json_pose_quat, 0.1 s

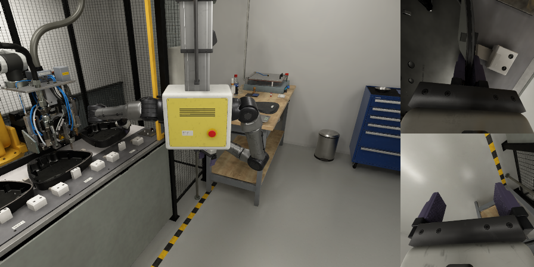R 309 -44 11, 0 14 -99, 73 67 9, 94. L 582 570 108, 52 4 -85, -21 -96 -17, 12. Base. Camera -1093 -39 837, 91 2 -41, 2 -100 -1
{"right": {"position": [0.309, -0.044, 0.011], "rotation": [0.030, -0.398, -0.915, -0.065], "gripper": 0.094}, "left": {"position": [0.582, 0.570, 0.108], "rotation": [0.057, -0.954, 0.124, -0.266], "gripper": 0.012}, "base": [0.000, 0.000, 0.000]}

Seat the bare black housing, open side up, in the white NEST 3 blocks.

{"right": {"position": [0.310, -0.044, 0.011]}, "left": {"position": [0.553, 0.575, 0.109], "rotation": [0.052, -0.944, 0.188, -0.267], "gripper": 0.000}}
